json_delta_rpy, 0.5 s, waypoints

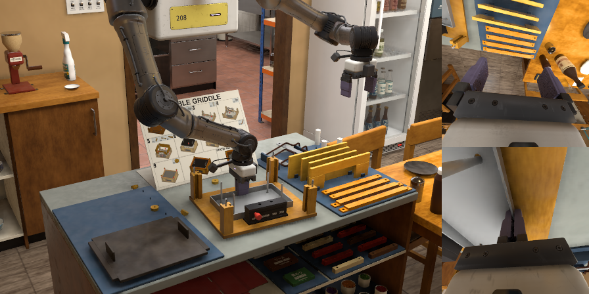R 289 41 34, 1 0 -100, -99 10 -1, 3. L 386 426 346, 0 0 -100, 0 100 0, 94. Base. Camera 1614 -820 846, -80 47 -38, 51 86 0

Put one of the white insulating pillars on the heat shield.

{"right": {"position": {"x": 0.1, "y": 0.1, "z": 1.0}, "rotation": {"roll": 0.0, "pitch": -0.3, "yaw": 0.0}, "grip": 0.14}, "left": {"position": {"x": -0.7, "y": 0.8, "z": -1.1}, "grip": 0.57}}
